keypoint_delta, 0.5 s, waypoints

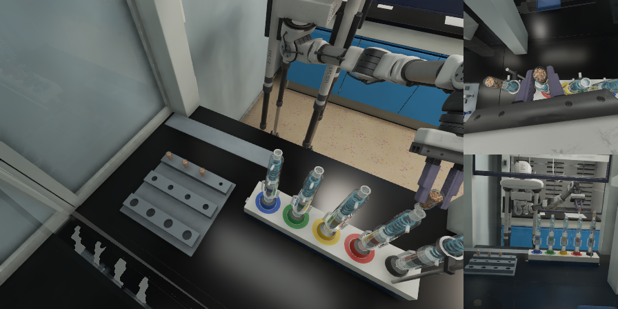R 353 415 179, -25 71 -66, -94 0 35, 24. Base. Camera 862, -4 82 57, 100 4 0

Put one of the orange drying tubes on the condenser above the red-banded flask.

R513506496497500502506500499 B500500500
